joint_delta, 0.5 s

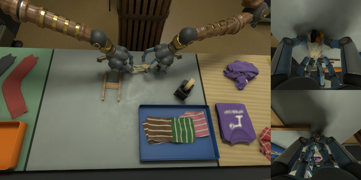R joints 60 78 -140 131 46 -34 -48, 370 -98 34, 1 51 -86, -70 61 36, 3, tips 0 -9 180, 13 4 180, -2 13 177, -15 2 179. L joints 80 50 -135 134 39 -64 -59, 355 35 36, 8 -49 -87, 61 71 -35, 84, tips 0 51 179, 52 0 179, 0 -53 179, -52 0 179. Torso joints 428. Base. Camera 824 -112 800, -37 7 -93, 1 100 7

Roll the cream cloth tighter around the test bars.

R500500500500500500500497t500526482i462497472m502471479r536499474 L506508495497504512494465t500485497i479500495m500521495r520500495 B500500500
